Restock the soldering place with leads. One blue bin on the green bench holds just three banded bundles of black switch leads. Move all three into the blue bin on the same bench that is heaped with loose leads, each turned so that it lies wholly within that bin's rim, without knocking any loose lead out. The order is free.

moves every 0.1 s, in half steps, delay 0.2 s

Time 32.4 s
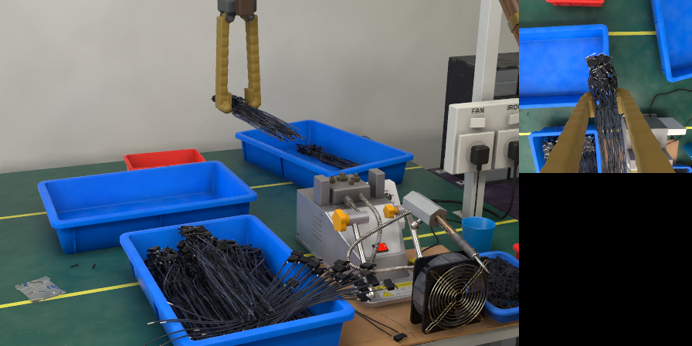C519 R486597639500600502589499545042

R467498394
R467498394497502500500
R466498395497502500500
R467498394497504500500
R467498394
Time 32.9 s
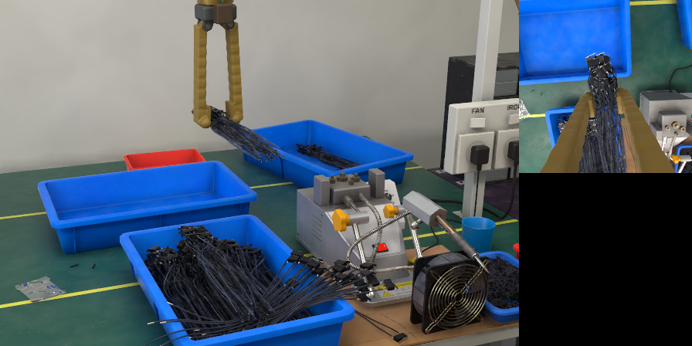C519 R478597612501600501591499543042

R469498395497502500500
R468500396
R466508395494502501500
R468518396494504501500
R469532402
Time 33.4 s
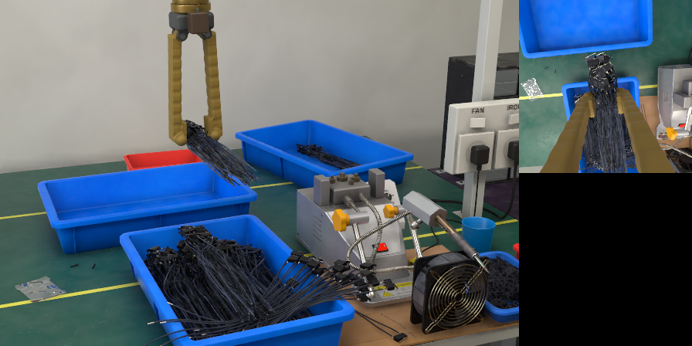C519 R468598580501600501592499540042

R471548406497502500500
R475564418
R479578433
R485584452
R492580470
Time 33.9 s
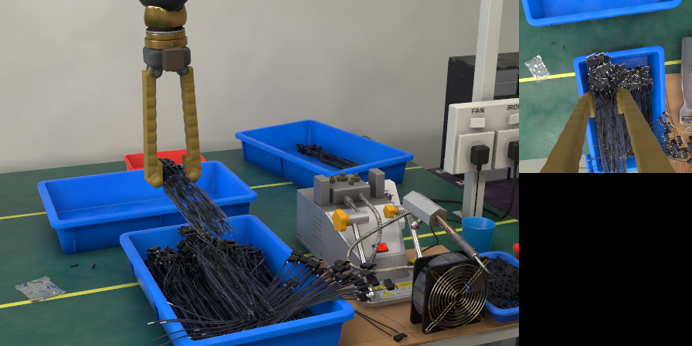C519 R461613557501600501592499538042

R496570482
R499556492
R500540497
R500526500
R500512500
